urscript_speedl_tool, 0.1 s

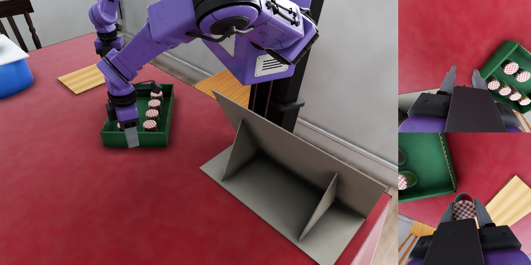R -326 540 994, 0 100 0, -100 0 2, 47. L -187 528 588, 0 100 0, -35 0 94, 40. Base. Camera 649, 0 66 75, 100 0 0

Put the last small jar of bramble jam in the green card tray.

speedl(in_tool([0.197, -0.110, -0.004, 0.00, 0.00, 0.00]), a=5) # right
rq_move(155) # right
speedl(in_tool([0.000, 0.000, 0.000, 0.00, 0.00, 0.00]), a=5) # left
rq_move(146) # left
set_base([0.000, 0.000, 0.00])
